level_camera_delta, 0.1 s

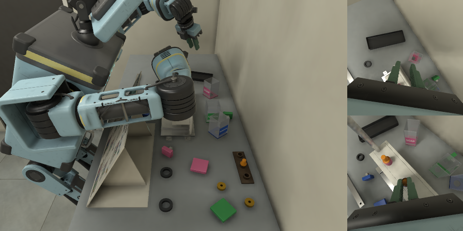R 25 543 927, 26 85 45, 87 -1 -50, 12. L 94 422 1099, 32 89 32, 71 -1 -70, 26. Base. Camera 690, 0 60 80, 100 0 0

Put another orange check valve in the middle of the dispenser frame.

R500500500499500500514 L500500500 B500500500
